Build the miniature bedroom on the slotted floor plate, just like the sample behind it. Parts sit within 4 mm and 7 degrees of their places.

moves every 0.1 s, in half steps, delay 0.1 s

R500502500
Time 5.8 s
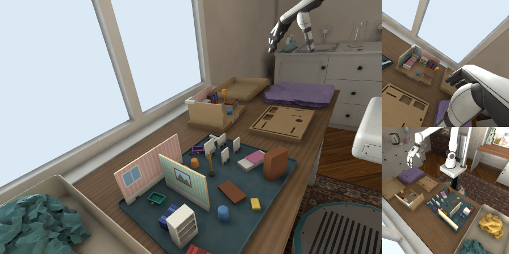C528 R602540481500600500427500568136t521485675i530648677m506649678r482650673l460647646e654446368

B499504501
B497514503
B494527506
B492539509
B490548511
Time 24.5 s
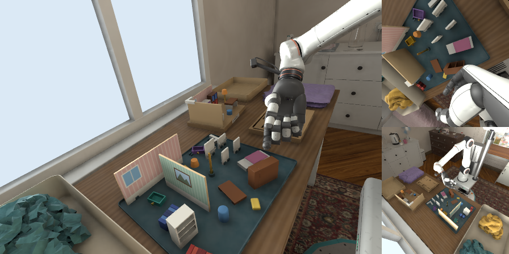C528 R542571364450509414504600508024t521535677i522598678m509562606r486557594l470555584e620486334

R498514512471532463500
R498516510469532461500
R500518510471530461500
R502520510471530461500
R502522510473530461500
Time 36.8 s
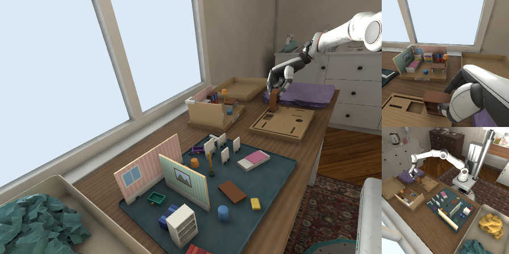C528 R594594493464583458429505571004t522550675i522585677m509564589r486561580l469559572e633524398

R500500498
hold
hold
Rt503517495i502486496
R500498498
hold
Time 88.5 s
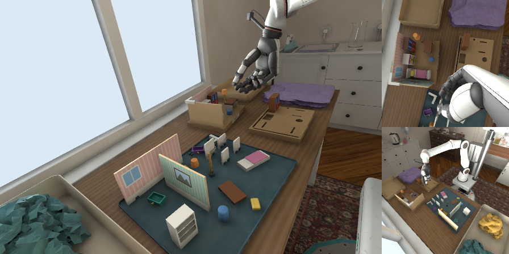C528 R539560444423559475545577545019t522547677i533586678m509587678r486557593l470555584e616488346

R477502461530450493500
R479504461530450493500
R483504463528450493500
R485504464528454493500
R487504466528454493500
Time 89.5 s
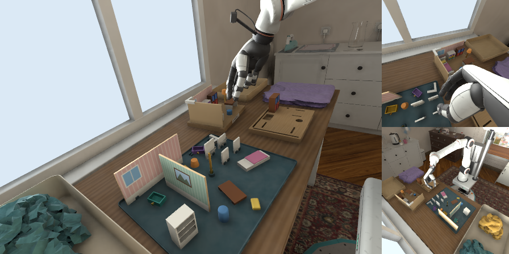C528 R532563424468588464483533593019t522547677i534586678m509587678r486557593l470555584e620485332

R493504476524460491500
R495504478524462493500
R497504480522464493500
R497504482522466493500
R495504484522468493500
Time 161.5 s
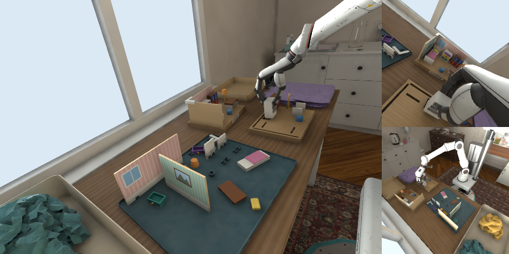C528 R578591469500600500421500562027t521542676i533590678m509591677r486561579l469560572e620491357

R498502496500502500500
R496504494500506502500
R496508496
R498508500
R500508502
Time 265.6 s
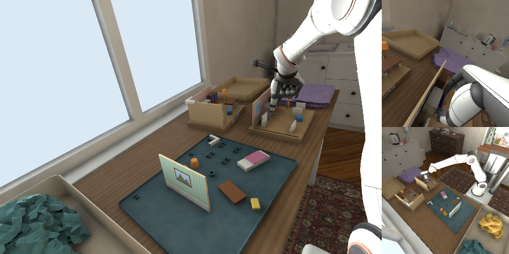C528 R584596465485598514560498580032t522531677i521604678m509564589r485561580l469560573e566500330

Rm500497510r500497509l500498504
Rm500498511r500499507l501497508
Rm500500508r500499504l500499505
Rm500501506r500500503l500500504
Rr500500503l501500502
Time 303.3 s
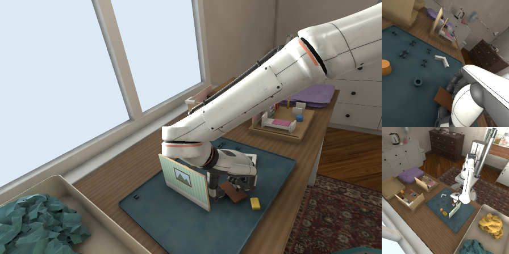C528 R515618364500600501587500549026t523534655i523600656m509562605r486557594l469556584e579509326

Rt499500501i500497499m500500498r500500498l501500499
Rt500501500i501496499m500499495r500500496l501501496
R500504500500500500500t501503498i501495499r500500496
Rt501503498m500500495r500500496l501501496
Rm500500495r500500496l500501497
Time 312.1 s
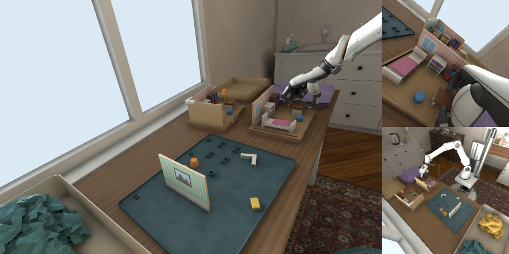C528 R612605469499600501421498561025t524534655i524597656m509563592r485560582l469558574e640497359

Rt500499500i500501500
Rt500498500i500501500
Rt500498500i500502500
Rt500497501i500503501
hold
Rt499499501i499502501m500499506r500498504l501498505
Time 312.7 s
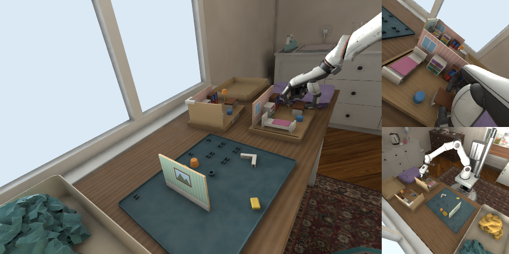C528 R612605469499600501421498561029t524531655i524600656m509563592r485560582l469558574e640497359

Ri499501501m500500509r501496505l500499505
Rt499501501m500500509r500498508l500499503
Rm500500507r500500506l500500502
Rt500501500r500501505l501500502
Rm499500503r500500503l501500502
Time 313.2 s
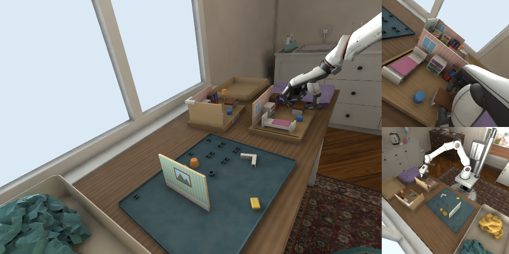C528 R612605469499600501421498561030t523530657i523602658m509562602r486557590l469557579e640497359

Rr500500502l500500502
Rm500500501l500500502
Rr500500501l500500502
Rl501500502
hold
Rl501499501
Rl500499501
Rl500499501
R498496496
R492482488
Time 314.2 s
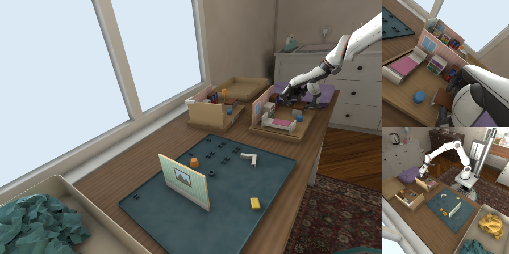C528 R612605469499600501421498561030t523531656i523602658m509562605r486557594l469555584e640497359

R481472473498504500500
R464474451498510502500
R448480430498514502500
R439484418496516502500
R437488416496518502500
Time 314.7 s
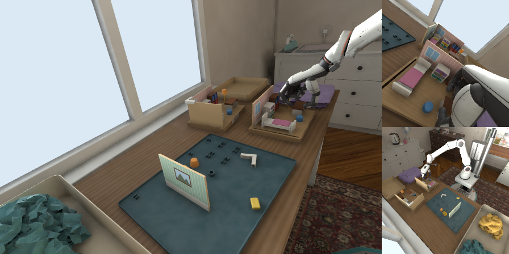C528 R605599459498600500425498566030t523531656i523602658m509562605r486557594l470555584e638492348

R437492416496518504500
R435494414496520506500
R437498416494522504500
R437502416494522504500
R442502422496520506500
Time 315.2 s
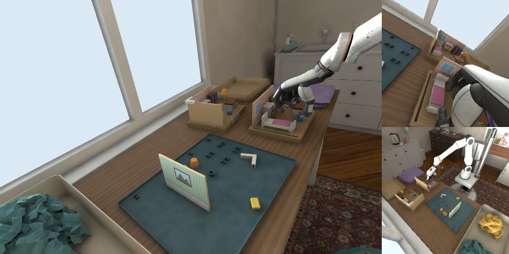C528 R587597435494600497440498580030t523531656i523602658m509562605r486557594l470555584e636486326

R448502428496520506500
R452502434496518504500
R458502443496516504500
R462502449496514506500
R462502449496514504500
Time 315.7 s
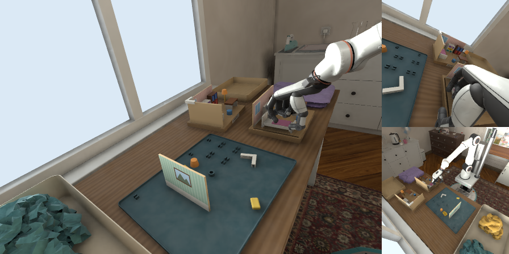C528 R573597416490599497455498589030t523531656i523602658m509562605r486557594l470555584e641485312

R462502447496516504500
R466502449496516504500
R464502447498514504500
R460504443498514504500
R458504439496516504500
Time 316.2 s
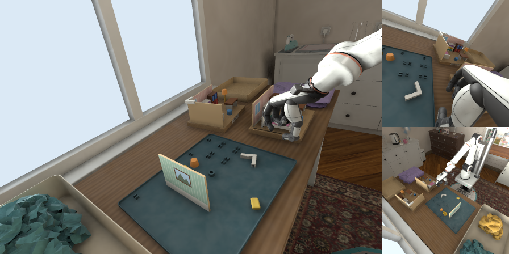C528 R563597402486599496468499595030t523531656i523602658m509562605r486557594l470555584e646486306

R456504433496518504500
R448504422498520506500
R443506416498522506500
R443510410496522506500
R443516408496520506500
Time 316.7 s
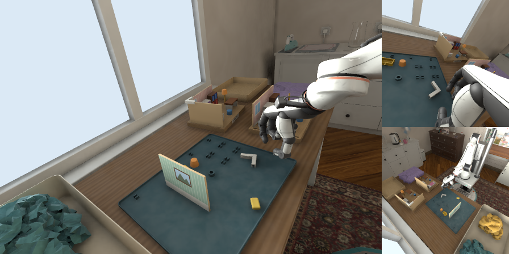C528 R549596382480598499486498599030t523531656i523602658m509562605r486557594l470555584e651486308

R445522410496518506500
R447526412496516504500
R453530416496514504500
R460528431496512504500
R470524445496508502500
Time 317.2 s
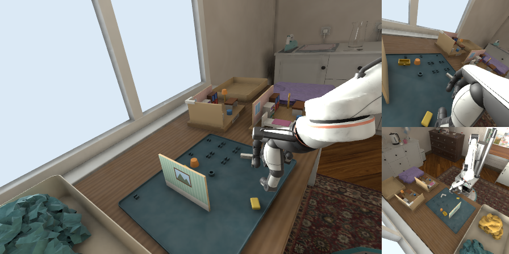C528 R534601358475597503504498600030t523531656i523602658m509562605r486557594l470555584e639485315

R479516463496504500500
R491510482496502500500
hold
hold
hold
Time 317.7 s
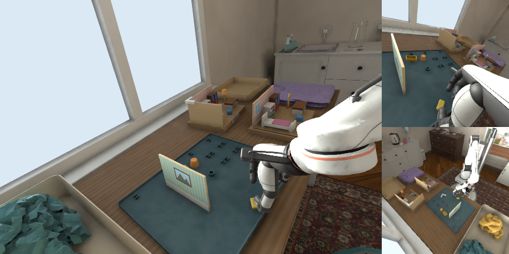C528 R529604349475597503509499600030t523531656i523602658m509562605r486557594l470555584e632485315

hold
R502502502
R502504504
hold
R502502502
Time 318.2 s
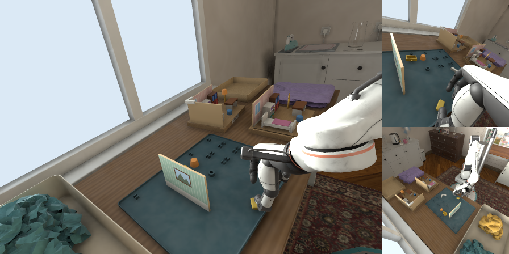C528 R530604349474597502508500600030t523531656i523602658m509562605r486557594l470555584e632485315

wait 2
Rt500501500
Rt500503499i500497499m500500498r500500498l501501498
Rt500501500i500499500m499500500r500501500l501500500
Rt500502499i500498499m500500499r500500499l500500499
Rt500503499i500498499m500500495r500500496l500500497
Rl501501496
Rt501499499i500501499m500500503r500500502l500500502
R502506506t500495502i499504502r500500503l500500503
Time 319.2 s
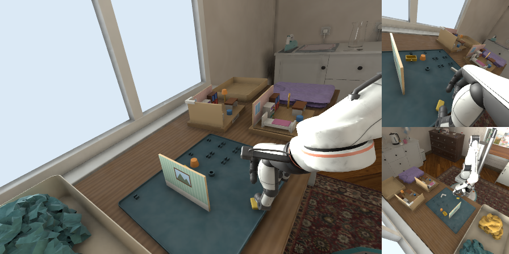C528 R530604349475597502508500600024t523535655i524598656m509562600r486557590l470556581e632485315

R505514516500500502500t497491512i498509513m500500504r500500503
R509522524t498489519i499508519l500500501
R509528524500500502500t499491516
R507530518i500504506
R506526510
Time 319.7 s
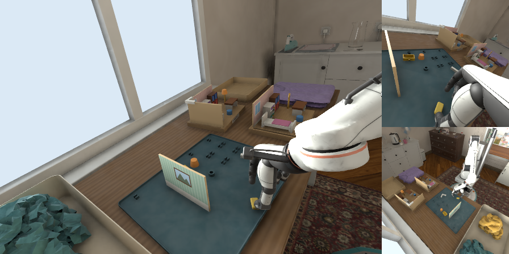C528 R531608353474596502508501600043t521522673i522609675m509562605r486557593l469556584e631485315

R502518504
Rt500500499
R502504504
R502502506
R502502506
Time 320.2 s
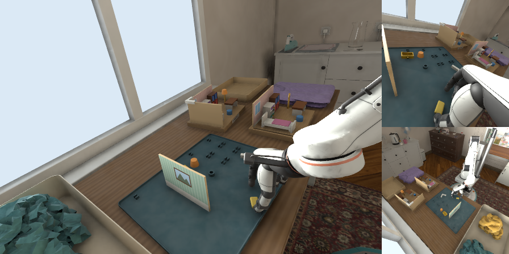C528 R531612355473596502508500600045t521521675i522612676m509562605r486557594l469556584e628486315

R502502510
R501502516
R503502522
R505502524
R505502526
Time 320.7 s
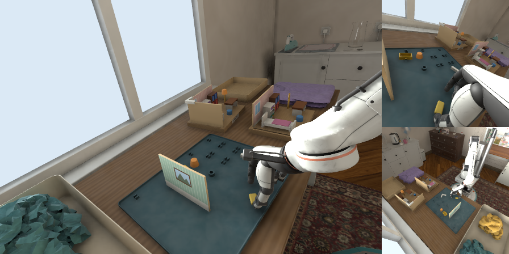C528 R531612359474596502508500600045t521521675i522612676m509562605r486557594l469556584e628486316

R503502526
R503502522
R502498510
R500492486
R499490474
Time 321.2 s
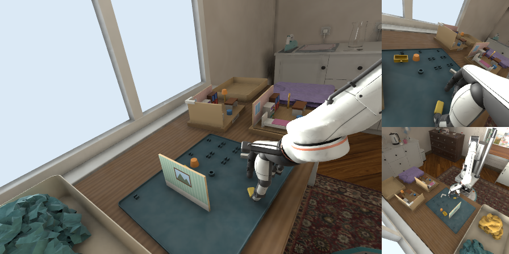C528 R532612364474596502508501600045t521521675i522612676m509562605r486557594l469556584e628486316

R499494482
R500500496
hold
hold
R502498500t500502498i500495492
R500494500t500506491i501490482
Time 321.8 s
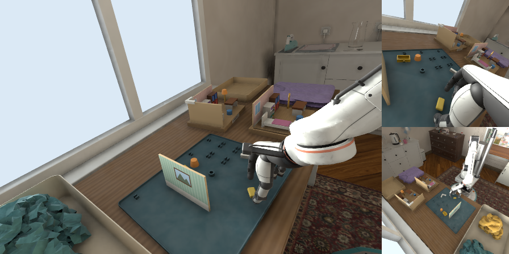C528 R532610360473596502508500600045t521521675i522612676m509562605r486557594l469556584e629486316

Rt502510482i502491482
Rt501506485i501498491
Rt501503490i501499497
Rt500504496i499500503m500500499l501500500
Rt501506497i500498502m500500496r500501496l501500497
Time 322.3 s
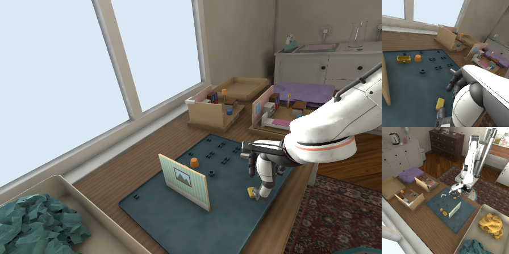C528 R531609360473596502508500600029t523531657i523601657m509562605r486557594l469556584e630485316

R502502502t500499501i500500499m500500501r499500500l501500500
Rt499498503i500498497m500499500r499500500l501500500
Rt500498500i500500498m500500502r500500502l500500502
R500504500
R496514500500494500500r500500501
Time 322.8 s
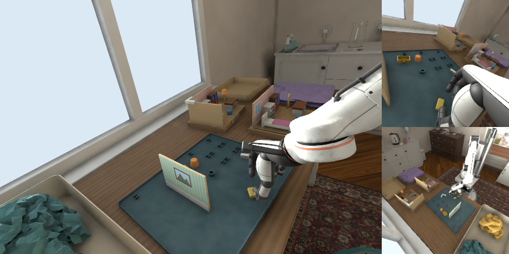C528 R532609361473596502508500600027t523533656i523600656m509562605r486557593l470556584e630485316

R492524500500490500500
R494532502502490500500
R496532500502492502500
R500530500500496502500
R502522500
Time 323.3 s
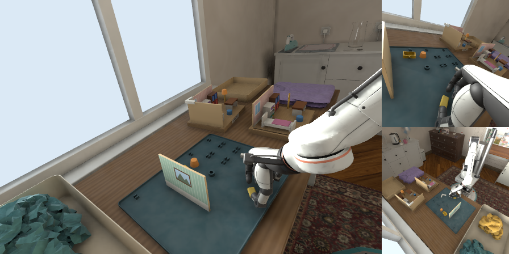C528 R530616360473596501501499600027t524533655i523600656m509562605r486557594l470556585e626486316

R502514500
hold
hold
Rt501507500i501495500
hold
Ri500495500
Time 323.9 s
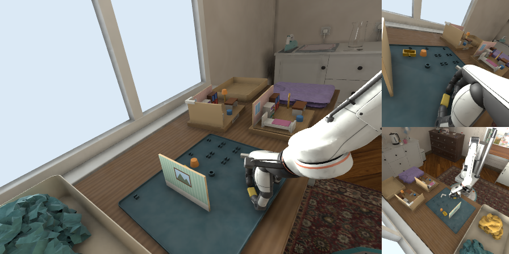C528 R530618360473596500501500600022t524537655i524597656m509562605r486557594l470556585e624486317

Rt500502500i500495500
hold
Rt499498499i500499499
Rt500501498i501498498m500500496r500500496l501500497
hold
Rt500504500i500497500m500500495r500500496l501501496
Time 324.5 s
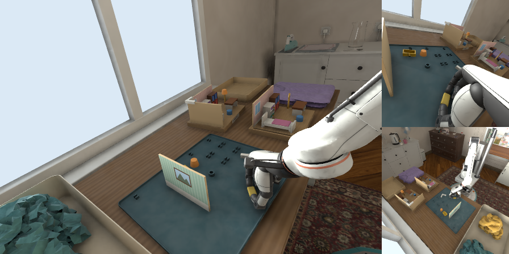C528 R530618360473596500501500600018t524538654i524593656m509562604r486557593l470556584e624486317

Rm500500495r500500496l501501496
Ri500497500r500500496
Rt501503499i501496499m500500496r500501496l500501497
Rm500500496r500501496l500501497
R504492506t501504499m500500496l500501497
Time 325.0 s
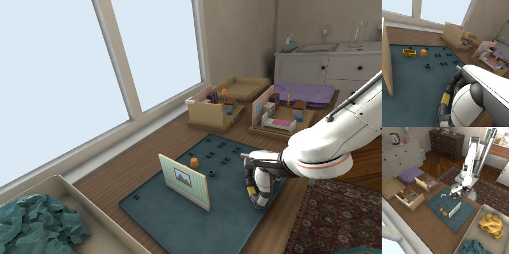C528 R530618360473596500501500600017t524540655i524593656m509562596r486557586l470557578e624486317

R508474512500502500500m500501497r500501497
R517456531500506500500
R526448553500510500500m500501499r499502499l500501499
R536446571500514500500
R541444581500518500500
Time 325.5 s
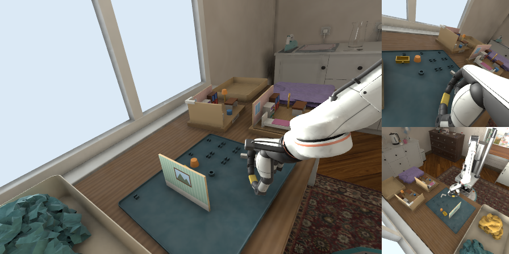C528 R533610367473596501505500600017t525540655i525593656m509563592r486559582l469558574e632485316

R545448588500520500500
R547458594500522498500
R547474594502524498500
R547486598502526498500
R549496600502524498500
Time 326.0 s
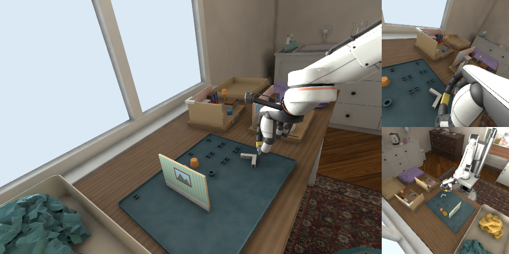C528 R545597392474596505523501597017t525540655i525593656m509563592r485560582l469559574e638485315

R549502600502524498500
R549506600504526498500
R549508602504526498500
R551514602504524498500
R549520598504522500500
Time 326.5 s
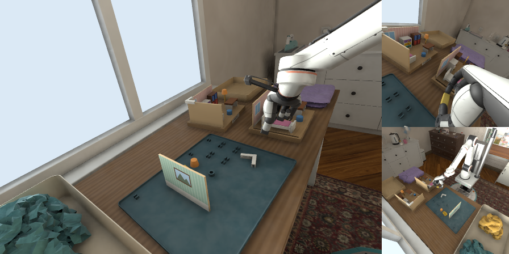C528 R558596419476597510545501589017t525540655i525593656m509563592r485560582l469559574e631486322

R547524596504520500500
R543528591502518498500
R538526575502516498500
R528522557504510498500
R519514537504506498500
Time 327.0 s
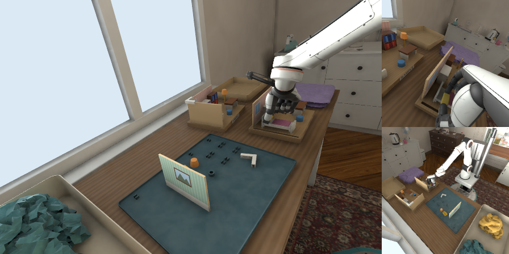C528 R570602444479597514559502581017t525540655i525593656m509563592r485560582l469559574e623489336

hold
R500502502
hold
hold
hold
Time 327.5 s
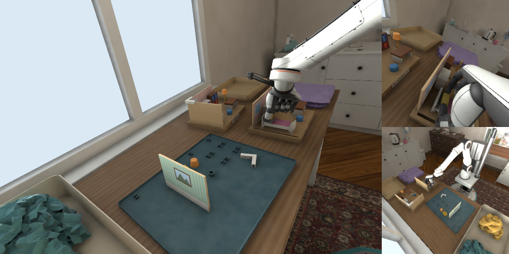C528 R572603449480597516561500579017t525540655i525593656m509563592r485560582l469559574e621490339

hold
R500502496
hold
hold
hold
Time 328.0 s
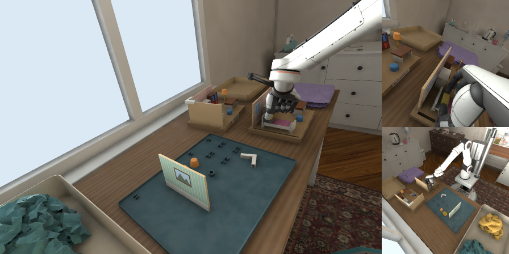C528 R572604449480597516561500579017t525540655i525593656m509563592r485560582l469559574e621490339

R498504500500502502500
R494508500502502502500
R496512500
R500514500
R500514500
R500512498
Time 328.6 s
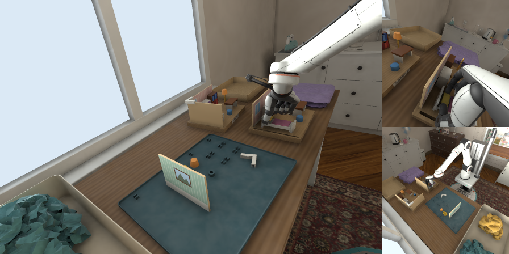C528 R571606449479596517562500579017t525540655i525593656m509563592r485560582l469559574e620491340

R502508498
hold
hold
hold
hold
Rt501503499i500497499
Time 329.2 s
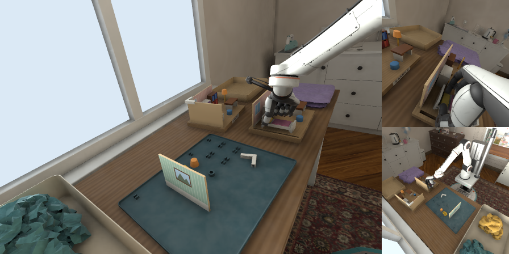C528 R571607449479596517562500579017t525540655i525593656m509563592r485560582l469559574e620491341

Rt500501500i500499500
Rt500499500i500501500
Ri500501500
Rt499498500i500502500
Rt500497500i500503500
Rt500496500i500504500
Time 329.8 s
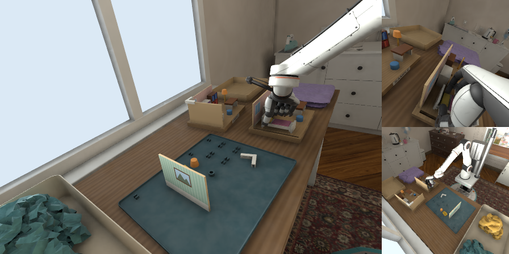C528 R571607449479596517562500579020t524538655i524595657m509563592r485560582l469559574e620491341

hold
Rt500499500
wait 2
Ri499501500
R500498500r501500500l499500500
R500484500
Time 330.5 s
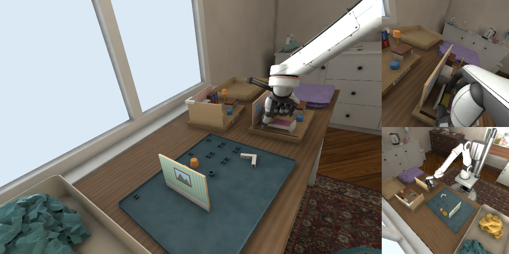C528 R571607449479596517562500579025t525535655i524598656m509563592r486560582l469559574e620491341

R500464498t499501500m500499504r500499503l500499502
R502446498i500499500m500499508l502497506
R502440498m500500509r500496505l501499505
R502446498m500500508r500497505l500501504
R500460500r500498504l500500502
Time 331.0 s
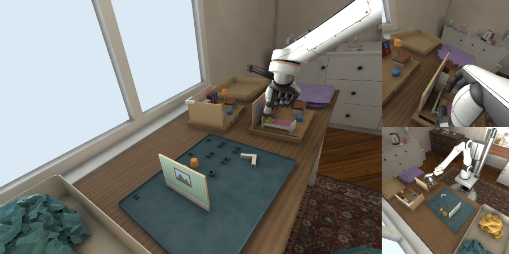C528 R571595449479596517562500579024t524535655i524598656m509562601r486556587l469557579e623489336

R500478500m500499503r500500503l500500502
Rm500500502r500500503l501500502
Rl501500502
Rr500501502
Rl500499501
Rt500496505i500505506m500500506
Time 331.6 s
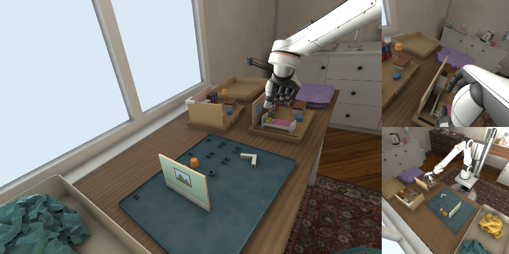C528 R571591449479596517562500579023t524536655i524598656m509562605r486556592l470557583e624488334

Rt500483517i499520518m498506531
Rt502469522i502539520m498539561r500501501l501499501
Rt500460514i510541511m500571560
Rt497467502i505522501m502569534
Ri507509498m502546508
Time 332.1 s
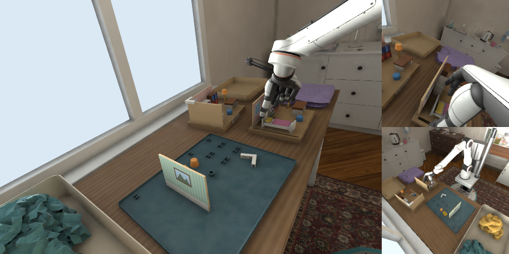C528 R571591449479596517562500579114t524496678i530645678m507617676r486557594l470556585e624488334

Rm501522500
Rm500510500
hold
hold
R500498498t500503501i500503499m500499500
R494482494500496500500t500512502i500497500m500494500
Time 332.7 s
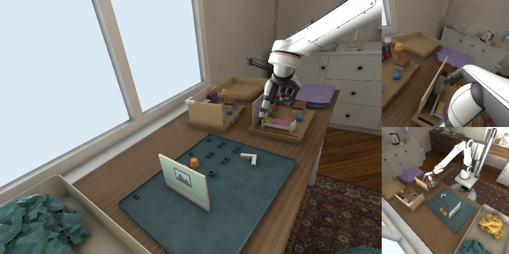C528 R571591449479596517562500579136t521484675i534643679m509649678r486557594l470556585e624488334

R486464486500488500500t500517501i500492499m500488500
R471450469498474498500m500488500
R453442454498458496500t500510500i500497498m500488500
R446442450500448496500t500511500i500494499m500488500
R448448450500444496500t500514500i500488500m500488500
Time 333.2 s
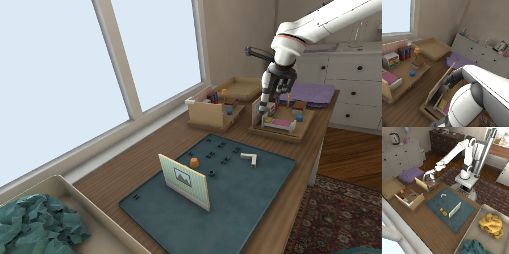C528 R563579441478597511541499591108t521504677i533634678m509632678r486557594l470556585e629486327

R448456450498444496500t500512500i500488500m500488500
R446462450498444496500t500510500i500488500m500488500
R446474450500444496500t500509500i500488500m500488500
R448482450500444498500t500508500i500488500m500488500
R446490450500444498500t500508500i500488500m500488500
